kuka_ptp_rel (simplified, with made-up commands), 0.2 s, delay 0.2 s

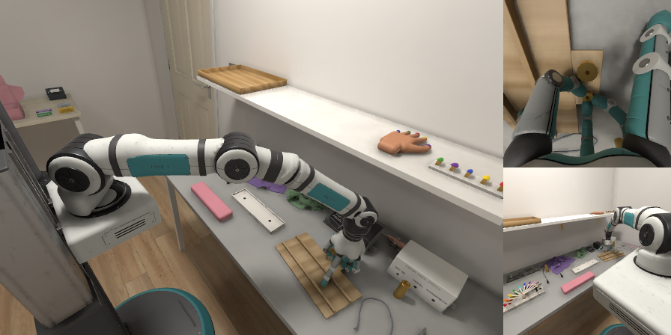R joints 41 80 42 0 58 29, 607 -467 8, 0 0 -100, 35 -94 0, 13, tips 0 -14 132, 109 -35 133, 9 12 132, -9 12 132, -108 -35 134. Torso joints 749. Base. Camera 17 -599 745, 58 59 -57, 73 -68 4

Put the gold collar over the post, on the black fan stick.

PTP_REL {A1 -0.03, A2 -1.07, A3 0.79, A4 0.00, A5 0.28, A6 0.03}
GRIP(0.0)
SET_index({index_x -1.0, index_y 0.2, index_z 0.3})
SET_little({little_x 1.0, little_y 0.3, little_z 0.8})
